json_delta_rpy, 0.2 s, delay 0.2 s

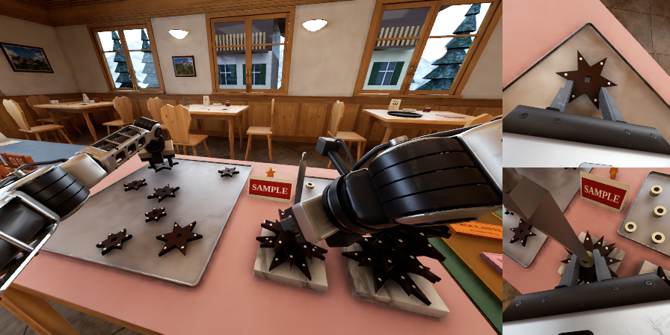R 380 -12 896, 49 40 -77, 63 -77 0, 26. L 660 504 828, 45 31 -84, 57 -82 0, 49. Base. Camera 130 19 1131, 87 19 -45, 21 -98 0

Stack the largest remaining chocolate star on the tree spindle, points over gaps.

{"right": {"position": {"x": 0.0, "y": -0.4, "z": -0.5}, "rotation": {"roll": 0.1, "pitch": -0.4, "yaw": 0.0}, "grip": 0.37}, "left": {"position": {"x": -8.9, "y": -18.3, "z": 26.7}, "rotation": {"roll": 0.1, "pitch": -0.1, "yaw": -6.9}, "grip": 0.36}}
